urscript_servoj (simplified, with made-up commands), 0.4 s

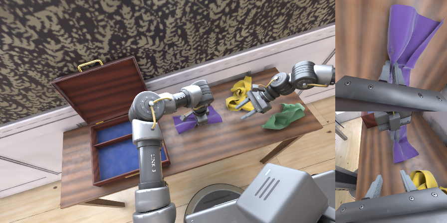R joints 97 56 -110 114 -36 20 65, 476 -194 84, 0 70 -71, 100 -1 0, 50. L joints 102 -4 -117 84 -63 14 89, 521 0 21, 1 0 -100, 100 -1 1, 9. Torso joints 608. Base. Camera 128 145 883, 51 -1 -86, -26 -95 -15
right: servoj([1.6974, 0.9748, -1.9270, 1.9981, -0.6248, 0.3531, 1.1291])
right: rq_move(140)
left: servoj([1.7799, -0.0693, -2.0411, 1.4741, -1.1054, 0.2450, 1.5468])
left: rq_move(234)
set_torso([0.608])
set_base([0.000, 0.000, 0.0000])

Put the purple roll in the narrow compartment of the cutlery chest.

right: servoj([1.6983, 0.9747, -1.9266, 1.9986, -0.6253, 0.3530, 1.1300])
left: servoj([1.8398, -0.0571, -2.0226, 1.5233, -1.1153, 0.2820, 1.5796])
left: rq_move(240)
